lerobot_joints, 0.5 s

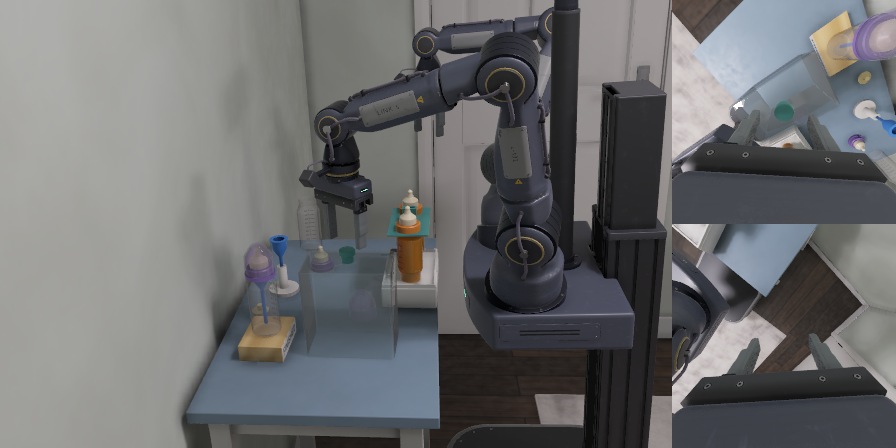R joints -17 -23 -25 111 -29 87 -51, 278 -379 1080, 0 0 -100, 71 -71 0, 70. L joints -13 8 -4 103 -20 72 67, 428 222 1037, 0 -1 -100, 78 -63 0, 68. Torso joints 486. Base. Camera 249 1444 1571, 15 -91 -38, -99 -13 -7
{"right_j1.pos": -16.7, "right_j2.pos": -23.3, "right_j3.pos": -25.0, "right_j4.pos": 110.7, "right_j5.pos": -29.4, "right_j6.pos": 86.6, "right_j7.pos": -51.5, "right_grip.pos": 64, "left_j1.pos": -13.3, "left_j2.pos": 8.1, "left_j3.pos": -3.9, "left_j4.pos": 102.7, "left_j5.pos": -20.1, "left_j6.pos": 72.2, "left_j7.pos": 66.9, "left_grip.pos": 62, "t1.pos": 486.3, "forward.pos": 0.0, "left.pos": 0.0, "turn_left.pos": 0.0}

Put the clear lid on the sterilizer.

{"right_j1.pos": -16.7, "right_j2.pos": -23.2, "right_j3.pos": -25.0, "right_j4.pos": 110.6, "right_j5.pos": -29.4, "right_j6.pos": 86.7, "right_j7.pos": -51.5, "right_grip.pos": 64, "left_j1.pos": -12.8, "left_j2.pos": 8.7, "left_j3.pos": -4.3, "left_j4.pos": 104.2, "left_j5.pos": -20.7, "left_j6.pos": 69.5, "left_j7.pos": 66.9, "left_grip.pos": 43, "t1.pos": 486.2, "forward.pos": -0.2, "left.pos": 0.1, "turn_left.pos": 0.0}
